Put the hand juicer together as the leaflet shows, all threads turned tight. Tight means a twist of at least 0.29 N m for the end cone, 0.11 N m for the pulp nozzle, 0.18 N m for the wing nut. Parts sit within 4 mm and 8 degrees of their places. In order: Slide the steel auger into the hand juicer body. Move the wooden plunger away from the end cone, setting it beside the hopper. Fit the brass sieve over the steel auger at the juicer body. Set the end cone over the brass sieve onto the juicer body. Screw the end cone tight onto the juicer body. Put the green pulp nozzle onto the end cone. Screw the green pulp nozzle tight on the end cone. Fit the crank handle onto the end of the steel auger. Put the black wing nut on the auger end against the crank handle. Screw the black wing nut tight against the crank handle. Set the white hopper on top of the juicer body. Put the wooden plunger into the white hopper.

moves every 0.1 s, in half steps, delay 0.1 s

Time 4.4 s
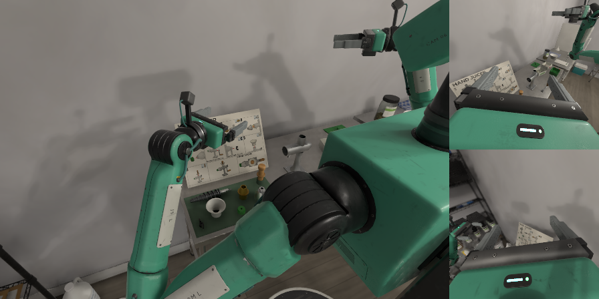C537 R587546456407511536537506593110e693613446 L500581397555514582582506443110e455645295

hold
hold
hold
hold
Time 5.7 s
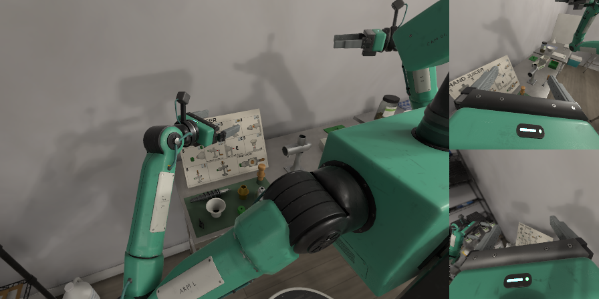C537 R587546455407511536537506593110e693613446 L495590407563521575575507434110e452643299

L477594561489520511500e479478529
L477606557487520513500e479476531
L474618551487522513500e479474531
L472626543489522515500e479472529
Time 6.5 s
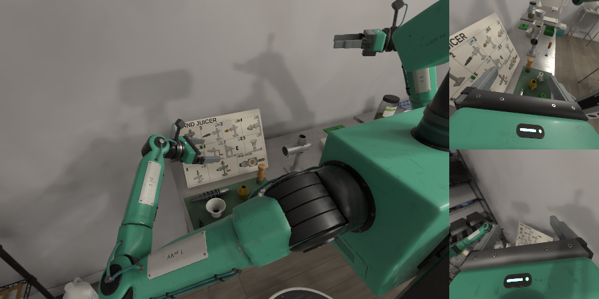C537 R587546455407511536537506593110e693613446 L484637427577543547550504414110e445634310

L455614488491514512500e487476517
L457602480493512510500e489480515
L459588476493510510500e491482510
L463572478494508508500e493486512
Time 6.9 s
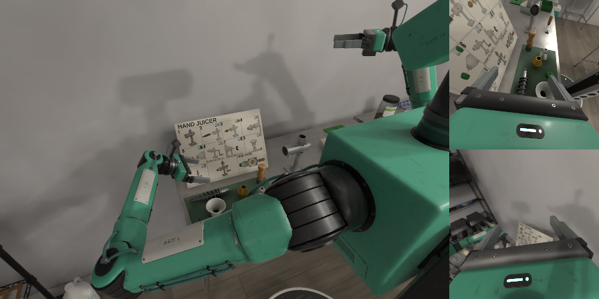C537 R587546455407511536537506593110e693613446 L474664425578553534540501408110e441627314

L471552479496506508500e494490510
L479536483496504506500e496492508
L487520489e496494508
hold
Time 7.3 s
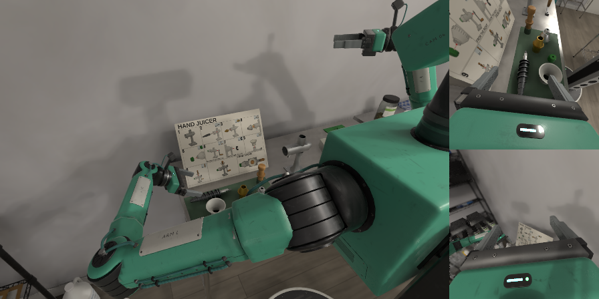C537 R587545455407511536537506593110e693613446 L468675421577557529536500407110e440625315

hold
hold
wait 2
L504496498
hold
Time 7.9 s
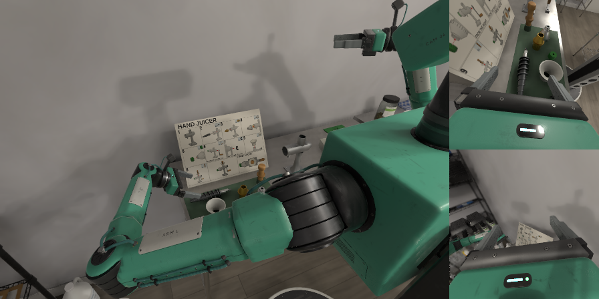C537 R587546455407511536537506593110e693613446 L467675421577557529536500407110e440625314

hold
L502498498500502500500
hold
L504500498500500500460
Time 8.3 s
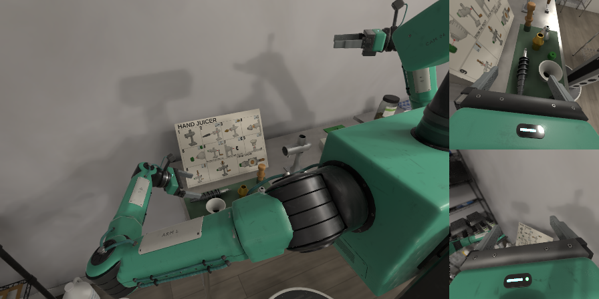C537 R587545455407511536537506593110e693613446 L468675421577557529535500406110e440625314

L508512500500500500460
L514528501500500500460
L522546505500500500480
L528556507
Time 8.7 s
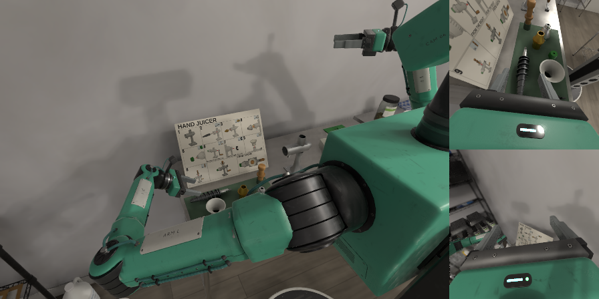C537 R587546455407511536537506593110e693613446 L470681421577557529535500406054e441628316

L532556508500502502500
L532550508
L533544510
L533540510
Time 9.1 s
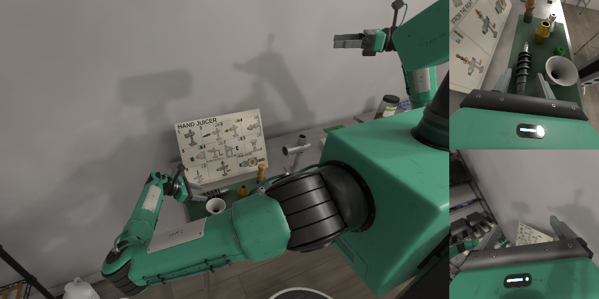C537 R587546455407511536537506593110e693613446 L476691423577558528534500406054e444633318

L528532509
L522522505
L514514503
L508506502
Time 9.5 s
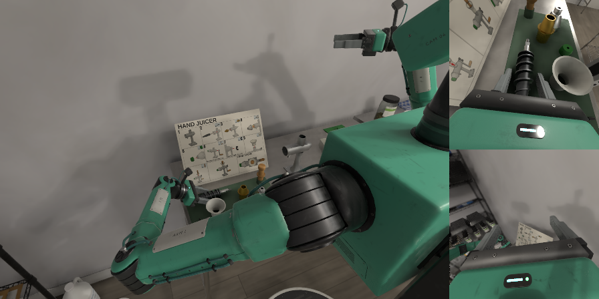C537 R587546455407511536537506593110e693613446 L481697425577558528534500406054e447637321

hold
hold
L502500500500500500471
hold
hold
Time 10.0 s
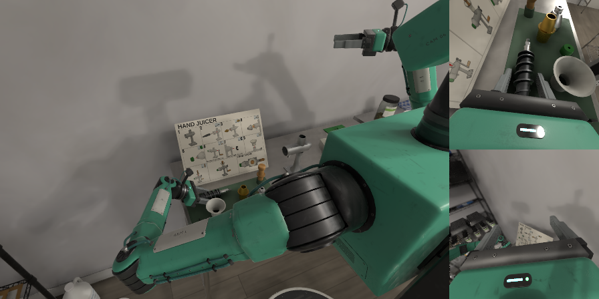C537 R587545455407511536537506593110e693613446 L481698425577558528534500406054e447638321

L502500498
hold
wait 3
L502482498
L502462498
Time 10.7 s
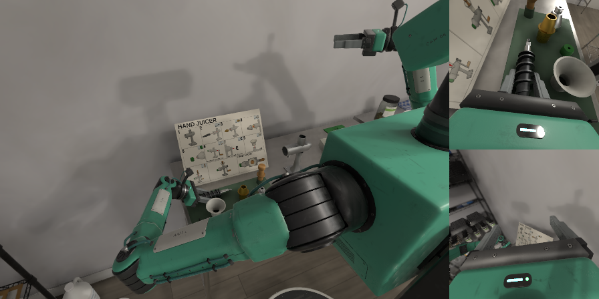C537 R587546455407511536537506593110e693613446 L481698425577558528534500406038e447637321

L504436502
L512418503
L541416514
L569420529
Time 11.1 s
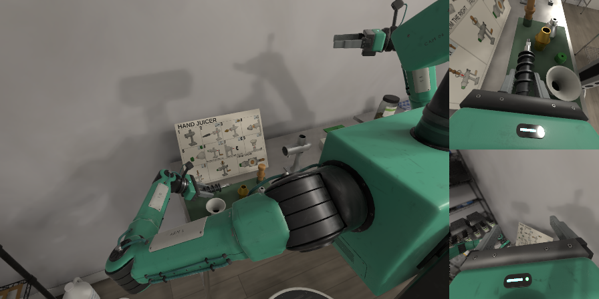C537 R587545455407511536537506593110e693613446 L482687426576558528534500406038e444633320

L590430538
L598434543
L602446543
L604452543
